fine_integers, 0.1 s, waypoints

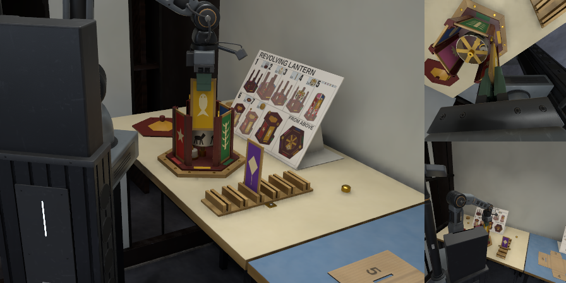R 166 -298 1057, 1 0 -100, -99 -16 0, 3. Base. Camera -1200 -533 1449, 92 14 -37, 16 -99 2
16585,-29808,105696,-23954,20280,-66,294,0,0,0

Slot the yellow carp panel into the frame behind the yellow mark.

16584,-29907,100427,-23883,20408,-153,0,-139,-1,0
